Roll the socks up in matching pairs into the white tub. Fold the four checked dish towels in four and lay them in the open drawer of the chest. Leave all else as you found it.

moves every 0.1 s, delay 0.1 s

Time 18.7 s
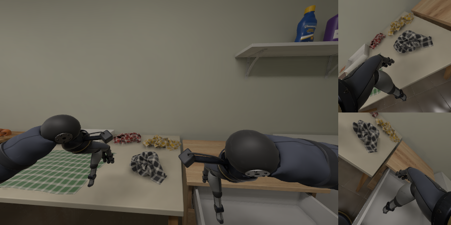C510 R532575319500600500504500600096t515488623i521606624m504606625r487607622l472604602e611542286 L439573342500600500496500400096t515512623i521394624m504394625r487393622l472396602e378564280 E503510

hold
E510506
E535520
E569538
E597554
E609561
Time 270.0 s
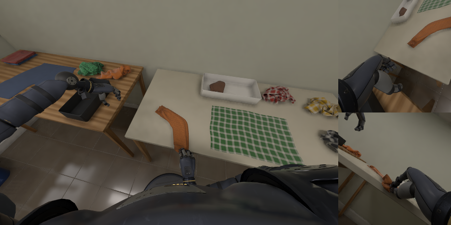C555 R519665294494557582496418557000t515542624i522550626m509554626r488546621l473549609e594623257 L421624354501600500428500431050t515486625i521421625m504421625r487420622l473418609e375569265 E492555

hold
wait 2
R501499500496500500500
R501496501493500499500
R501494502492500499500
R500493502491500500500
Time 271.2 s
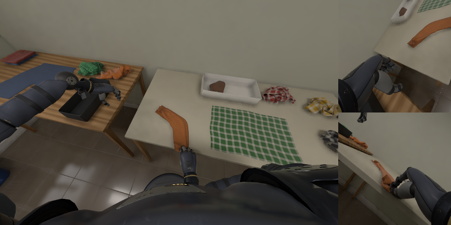C555 R519661295494575566494434574000t515542624i522550626m509554626r489543619l473549609e600620259 L421624354501600500428500431050t515486625i521421625m504421625r487420622l473418609e375569265 E492555

R500493503490501499500
R500493503489501500500
R500493504488500500500
R500493505487500499500
R500492507487500499500
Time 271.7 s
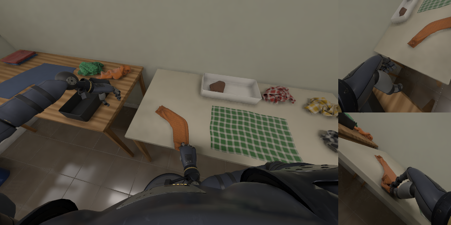C555 R519657296496588547493453588000t515542624i522550626m509554626r489543619l473549609e603617261 L421624354501600500428500431050t515486625i521421625m504421625r487420622l473418609e375569265 E492555

R500492507487501499500
R500493507486501499500e499496513
R499494508485500499500
R499495509485500499500
R500496509485500499500
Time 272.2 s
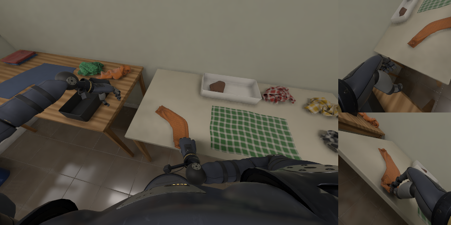C555 R519654299498597525493475597000t515543624i522551626m509554626r489543619l473549609e603615267 L421624354501600500428500431050t515486625i521421625m504421625r487420622l473418609e375569265 E492555

R500497509484500498500
R500499509484501498500
R499500509484501499500
R499500509484501499500e496495516
R500500509484500499500e496494517
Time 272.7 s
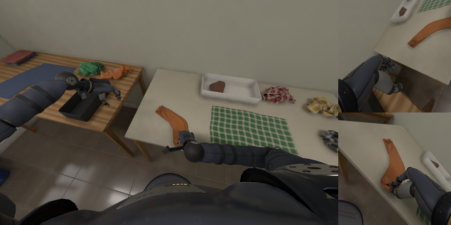C555 R519654303501600496494504600000t515543624i522551626m509554627r489543619l473549609e601613273 L421624354501600500428500431050t515486625i521421625m504421625r487420622l473418609e375569265 E492555

R500500509484500499500
R500501510485501500500
R500501510485501500500
R500501509485500499500
R499501509486500499500
